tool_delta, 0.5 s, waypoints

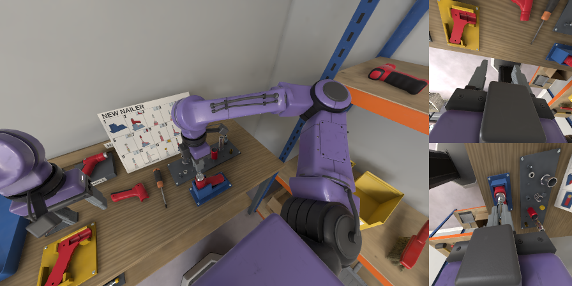R -55 407 288, 0 100 0, -53 0 85, 10. L -315 369 127, -2 100 1, 85 1 52, 56. Base. Head -34 46. Camera 621, 0 72 69, 100 0 0

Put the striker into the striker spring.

R500500511500500500490 B500500500 E500500
